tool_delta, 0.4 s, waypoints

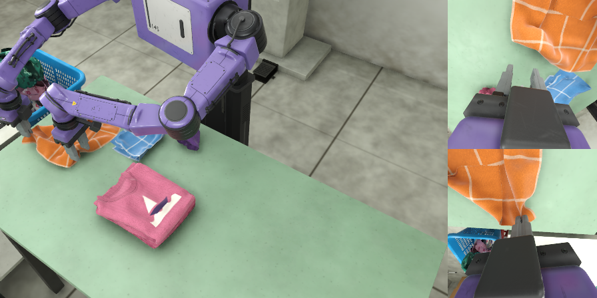R -636 969 901, 0 100 0, -31 0 -95, 2. L -441 956 809, -1 100 0, 41 0 91, 40. Base. Camera 1835, 0 76 65, 100 0 0

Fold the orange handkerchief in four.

R503473452501500510498 L500502499500500503499
